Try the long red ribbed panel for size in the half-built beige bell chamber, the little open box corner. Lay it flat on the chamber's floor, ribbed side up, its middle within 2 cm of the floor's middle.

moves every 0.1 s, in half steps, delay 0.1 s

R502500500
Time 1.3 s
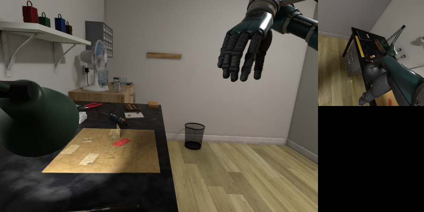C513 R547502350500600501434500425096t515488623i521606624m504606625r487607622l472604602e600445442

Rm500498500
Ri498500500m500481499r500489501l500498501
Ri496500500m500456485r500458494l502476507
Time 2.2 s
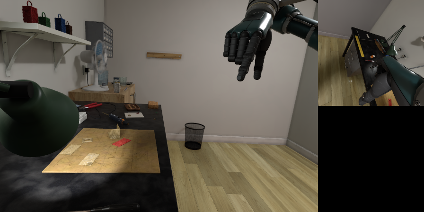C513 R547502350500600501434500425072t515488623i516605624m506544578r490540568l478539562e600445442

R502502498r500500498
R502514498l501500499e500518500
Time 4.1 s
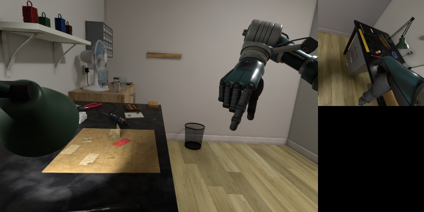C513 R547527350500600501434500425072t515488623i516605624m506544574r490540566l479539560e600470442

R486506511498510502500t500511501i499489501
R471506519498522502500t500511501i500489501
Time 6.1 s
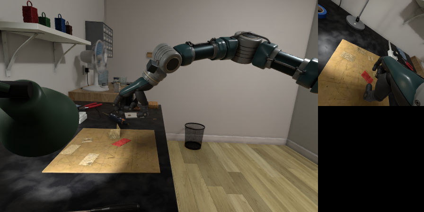C513 R473545398500600500404500527026t516519606i516576608m506544574r490540566l479539560e572483424

R468546526500534502500
R486536513500524502500
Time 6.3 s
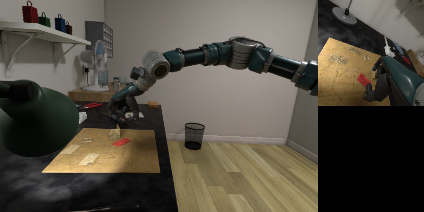C513 R468550402500600500408500539026t516519606i516576608m506544574r490540566l479539560e568485420

R497524505500516502500
hold
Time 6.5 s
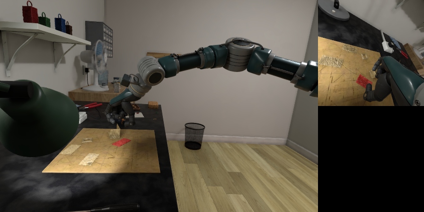C513 R467554403500600501411499546026t516519606i516576608m506544574r490540566l479539560e567486418

R502500500
hold
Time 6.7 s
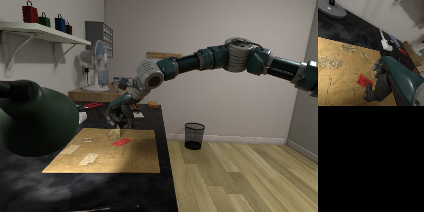C513 R466555403499600500412499548026t516519606i516576608m506544574r490540566l479539560e566486418

hold
hold
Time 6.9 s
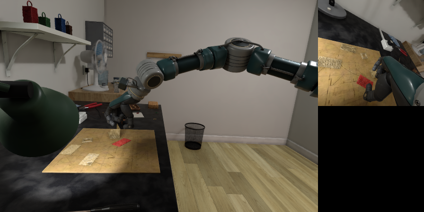C513 R466555403499600501412499548026t516519606i516576608m506544574r490540566l479539560e566486418

hold
R508496499
hold
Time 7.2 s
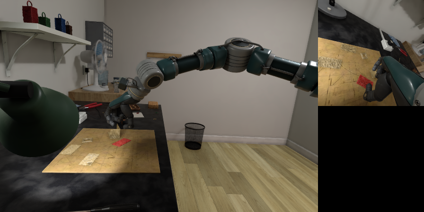C513 R466555403499600501412499548026t516519606i516576608m506544574r490540566l479539560e566486418

R508496501
hold
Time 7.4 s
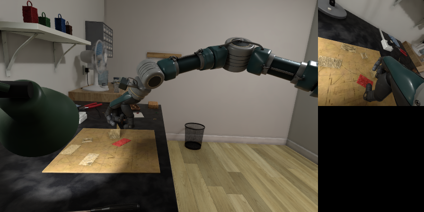C513 R467555403499600501412499548026t516519606i516576608m506544574r490540566l479539560e567486418

hold
hold
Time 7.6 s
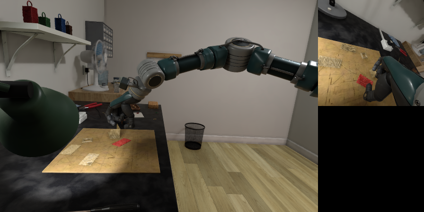C513 R467555403499600501412499548026t516519606i516576608m506544574r490540566l479539560e567486418

R501506496
R499516494
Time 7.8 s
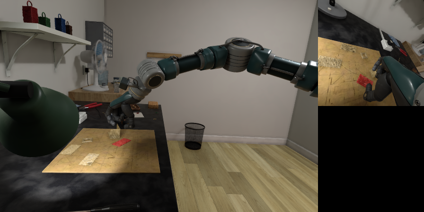C513 R467555403499600501412499548026t516519606i516576608m506544574r490540566l479539560e566486418

R499536494
R499550494500498500500
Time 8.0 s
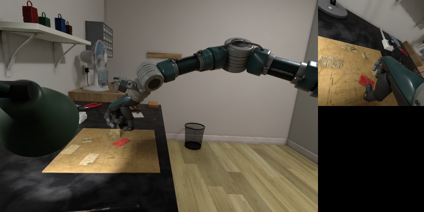C513 R466559402499600501412499548026t516519606i516576608m506544574r490540566l479539560e565488417

R502544498
R504526499
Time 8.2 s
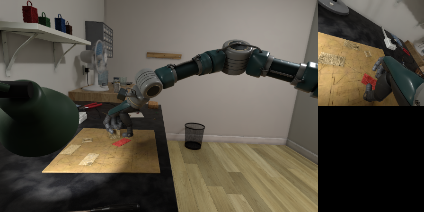C513 R466564402500600501412499547026t516519606i516576608m506544574r490540566l479539560e564490416

R504510499
hold
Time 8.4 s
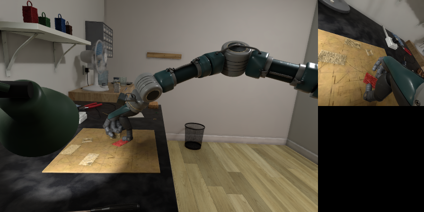C513 R466566402499600501412499547026t516519606i516576608m506544574r490540566l479539560e564490416

hold
hold
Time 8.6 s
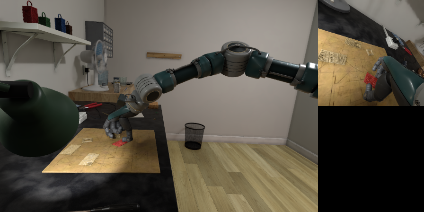C513 R466566401499600501412499547026t516519606i516576608m506544574r490540566l479539560e564490415

R504500501
R506504501
R506508501
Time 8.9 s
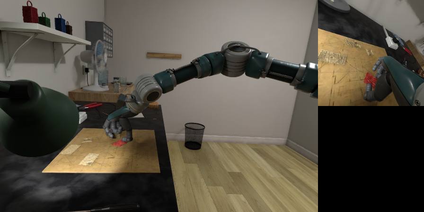C513 R466566401499600501412499547026t516519606i516576608m506544574r490540566l479539560e564490415

R504508499
R504508499
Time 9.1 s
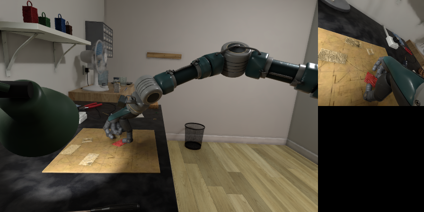C513 R466568401499600501412499547026t516519606i516576608m506544574r490540566l479539560e563491415

R504506499
R504508501
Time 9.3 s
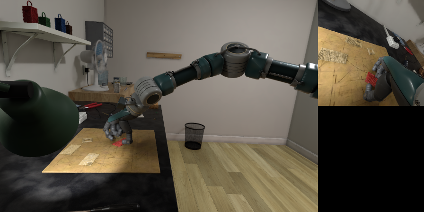C513 R466568401499600501412499547026t516519606i516576608m506544574r490540566l479539560e563491415

R504508501
R504510501
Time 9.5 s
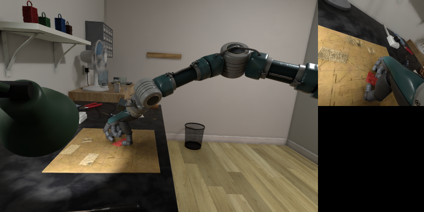C513 R466570401499600501412499547026t516519606i516576608m506544574r490540566l479539560e563491415

R504508499
R504510501
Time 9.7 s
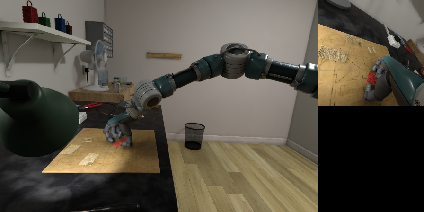C513 R466571401499600501412499547026t516519606i516576607m506544574r490540566l479539560e563492414

R504496501
R506496501
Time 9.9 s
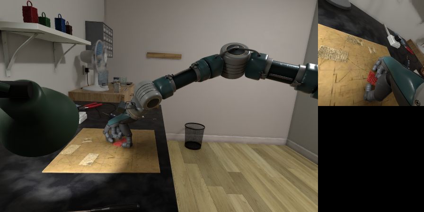C513 R466571401499600501412499547026t516519606i516576608m506544574r490540566l479539560e563492414

hold
hold
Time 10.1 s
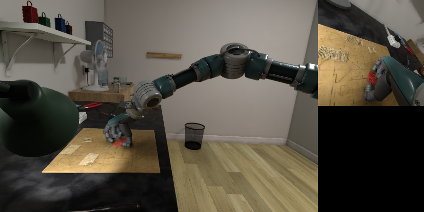C513 R466571401499600501412499547026t516519606i516576608m506544574r490540566l479539560e563492415

Ri500499500
hold
Rt501503500i501496500
R504498499t501505500i501495500
Ri501495500
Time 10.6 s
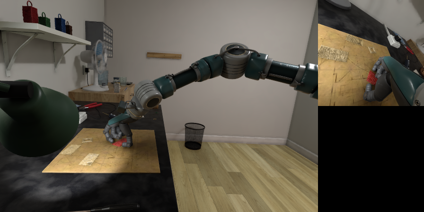C513 R466571401499600501412499547024t516520606i517574608m506544574r490540566l479539560e563492415

Ri500495500
Ri500495500
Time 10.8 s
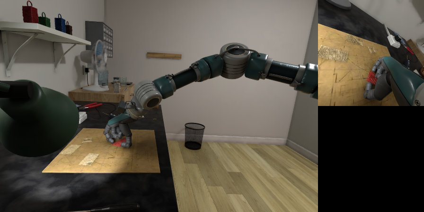C513 R466571401499600501412499547019t517523606i517571608m506544574r490540566l479539560e563492414

Ri500495500
Rt499499500i500499500
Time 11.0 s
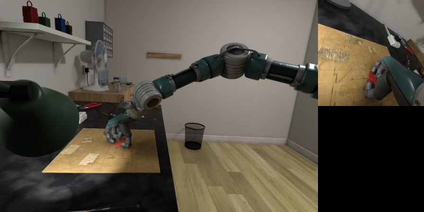C513 R466571401499600501412499547018t517523606i517568608m506544574r490540566l479539560e563492414

Rt500502499i501498499m500500498r500500498l500500499
Rt500503499m500500497r500500497l501500497
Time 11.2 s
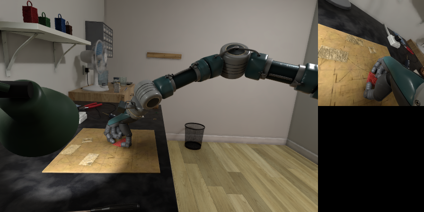C513 R466571401499600501412499547018t517523607i517568608m506544574r490540566l479539560e563492414

Rt501505499i501496499m500500497
Rt500504499m500500497r500500497
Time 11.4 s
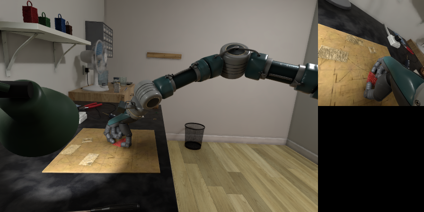C513 R466571401499600501412499547017t517524606i518569608m506544572r490540564l479539558e563492414

Ri500495498m500500497r500500497l500500498
Rm500500497l500500498
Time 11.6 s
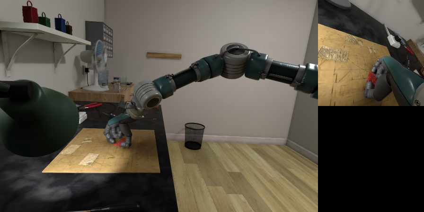C513 R466571401499600501412499547017t517524607i518569608m506544570r490540562l479539557e563492414

R506496501m500500497r500500497l500500498
R508492499m500500497l500501498
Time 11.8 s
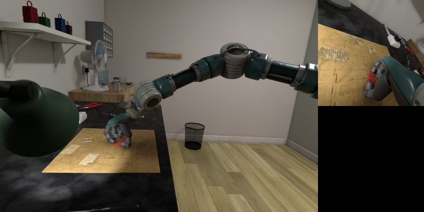C513 R466571401499600501412499547017t517524607i517569608m506544568r490540561l479539555e563492415

R509490494
R517488483500500502500m500501497r500501498l500501498
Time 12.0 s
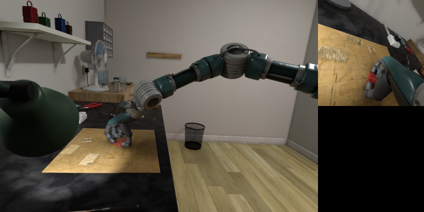C513 R466570401499600501412499547017t517524607i517568608m506544567r490540559l479540554e563491415

R526490473
R529498470
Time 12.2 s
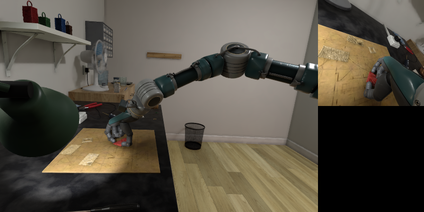C513 R468569399499600501412499547018t517524607i517568608m506544565r490540558l478541553e564490416

R526504473r500502499l500501499
R517506483
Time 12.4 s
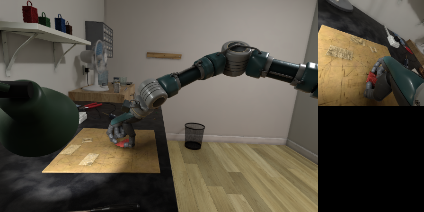C513 R470569396498600501412498547018t517524607i517568608m506545564r490541558l478541552e564489416

R511504494t500503499i501496499r500501500
Rt500501500i500499500r500499500l500499500
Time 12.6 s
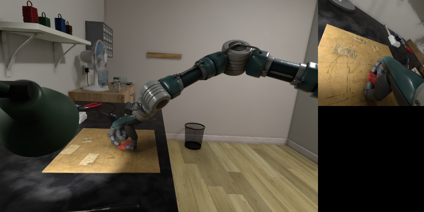C513 R471570394499600501412498547018t517524607i517568608m506545564r490542557l478542552e564489416

Rt500499500i500501500
R504498499t500498500i500502500r500499500
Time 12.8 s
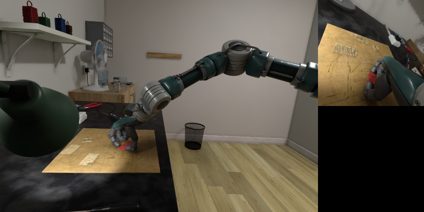C513 R472570394499600501412498547018t517524607i517569608m506545564r490542557l478541552e564489416

Rt500497500i500503500
Rt499494500i499507500m500499504r500500503l500500502
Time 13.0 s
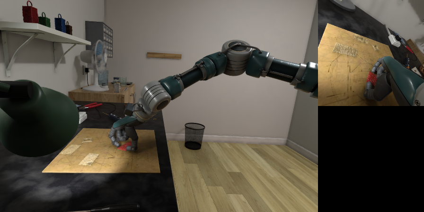C513 R472570394499600501412499547020t517522607i517570608m506545564r491541557l478541552e564489416

Rt499496500m500499507r500500504l501500503
Ri499504499m500499507r500499503l501499503
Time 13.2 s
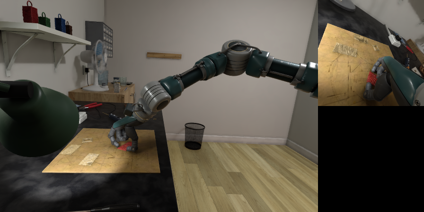C513 R472570394499600501412499547025t517519607i517574608m506544566r491541559l478540553e564489416

Rm500500506r499501504l501498503
Rr499500504l501498503
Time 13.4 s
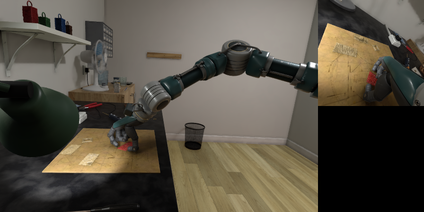C513 R472570394499600501412499547027t516518607i516576608m506544571r491540561l479540555e564489416

hold
Rm500500501r500500502l500500502
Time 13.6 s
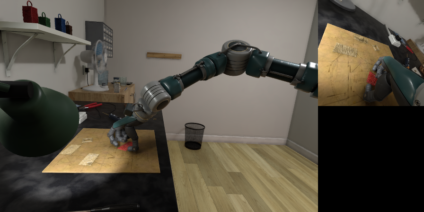C513 R472570394499600501412499547027t516518607i516576607m506544573r490541564l479538557e564489416

Rr500500502
hold
Rl500501501
R505496503
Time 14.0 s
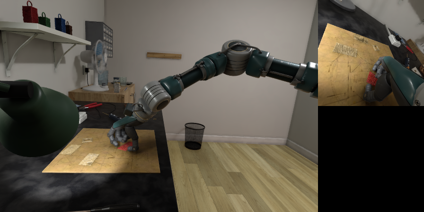C513 R472570394499600501412499547027t516518607i516576607m506544574r490541566l478539559e564489416

R507490507
R511486516500498500500
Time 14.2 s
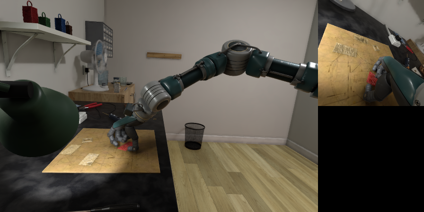C513 R472570395499600501412498547027t516518607i516576607m506544574r490541566l478539559e565489417

R520484531500496500500e520498531
R526488544500496500500e524492534
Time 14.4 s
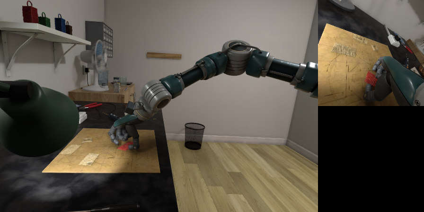C513 R473569397499600501411499546027t516518607i516576607m506544574r490541566l478539559e567489420

R526492542500496500500
R522496535500496500500
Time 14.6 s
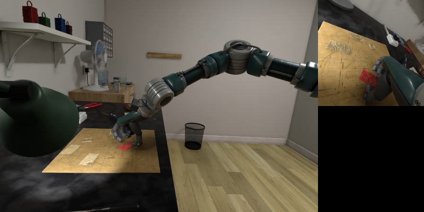C513 R475568402499600501411499545027t516518607i516576607m506544574r490541566l478539559e570487423

R514498520
hold
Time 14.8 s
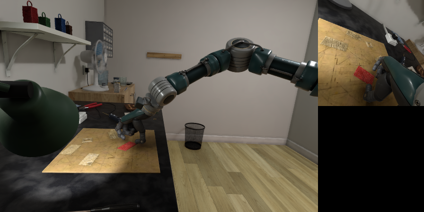C513 R477568405499600500410499544027t516518607i516576607m506544574r490541566l478539559e571485424

hold
hold
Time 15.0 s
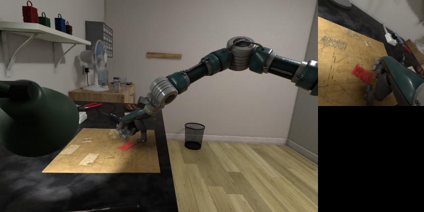C513 R477568405499600501410499544027t516518607i516576607m506544574r490541566l478539559e571485424

hold
R504500501
R505504503
